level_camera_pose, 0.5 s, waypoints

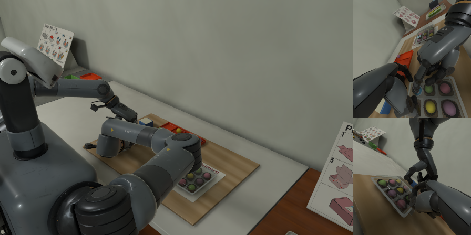R -218 721 1025, 3 91 40, 26 -40 88, 0, tips 35 77 94, 30 110 121, 6 40 64, -13 38 59. L -211 692 1094, -1 100 0, -99 -1 14, 21, tips 17 -20 108, 26 -72 109, 6 -44 75, -13 -40 66. Camera 750, 0 49 87, 100 1 0
R445680506503591540526460588000t500500500i500500500m500500500r500500500 L447673523499600500401499514021t500500500i500500500m500500500r500500500

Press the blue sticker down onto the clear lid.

R446683506503591540526460588000t500501500
